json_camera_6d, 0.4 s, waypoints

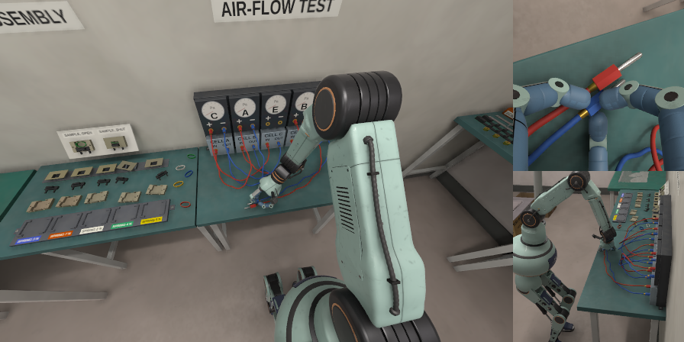R -3 135 746, -55 69 47, -74 -66 11, 14, tips 0 -17 131, 9 5 133, -16 9 133. Base. Head -10 54. Camera 693, 0 -59 -81
{"arm": {"position": [-0.003, 0.135, 0.746], "rotation": [-0.387, 0.292, -0.875, -0.741, -0.663, 0.106], "gripper": 0.014, "thumb": [0.000, -0.017, 0.131], "index": [0.009, 0.005, 0.133], "middle": [-0.016, 0.009, 0.133]}, "base": [0.000, 0.000, 0.000], "head": [-0.175, 0.943]}

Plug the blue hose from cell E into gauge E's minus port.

{"arm": {"position": [-0.004, 0.136, 0.749], "rotation": [-0.385, 0.294, -0.875, -0.740, -0.664, 0.103], "gripper": 0.000, "thumb": [0.000, -0.015, 0.131], "index": [0.004, 0.003, 0.129], "middle": [-0.011, 0.006, 0.130]}, "base": [0.000, 0.000, 0.000], "head": [-0.177, 0.940]}
